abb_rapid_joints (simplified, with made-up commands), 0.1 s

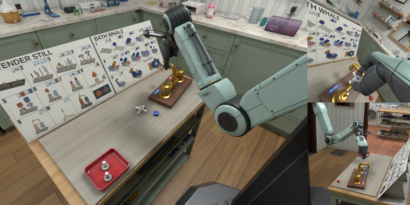R joints 67 19 109 -26 -96 33, 229 -557 193, -1 -5 -100, -36 -93 5, 9, tips 20 35 149, 22 73 150, 8 54 76, -13 52 68. Torso joints 631. Base. Camera 466 115 561, -20 -73 -65, -97 23 4
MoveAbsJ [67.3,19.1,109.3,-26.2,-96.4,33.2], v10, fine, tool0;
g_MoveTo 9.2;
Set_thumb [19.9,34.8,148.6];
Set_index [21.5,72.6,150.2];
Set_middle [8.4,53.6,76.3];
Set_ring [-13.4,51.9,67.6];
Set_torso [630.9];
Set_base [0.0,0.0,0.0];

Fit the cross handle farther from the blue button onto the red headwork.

MoveAbsJ [76.1,21.2,108.5,-17.9,-93.5,21.4], v400, fine, tool0;
g_MoveTo 0.0;
Set_thumb [21.5,47.1,145.7];
Set_index [23.2,61.4,146.9];
Set_middle [8.3,53.5,76.5];
Set_ring [-13.4,51.6,67.9];
Set_base [0.1,0.0,0.0];
